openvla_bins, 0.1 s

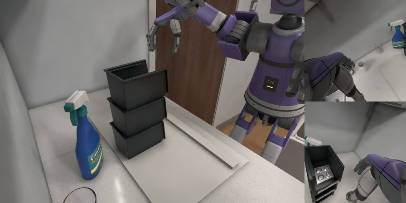R 36 -178 636, -10 93 36, -95 -20 24, 62, tips 15 8 124, 21 85 125, 4 85 125, -13 86 121. L 259 -34 313, 0 86 51, 76 -33 56, 96, tips 15 12 123, 21 -106 124, 4 -106 125, -13 -107 122. Base. Camera 492, 0 -86 -51

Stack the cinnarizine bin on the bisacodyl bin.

133 128 132 129 125 126 165 128 128 128 128 128 128 128 128 128 128 128 128 128 128 128 128 128 128 255 128 128 128 128 128 128 128 128 128 128 128 128 128 128 128
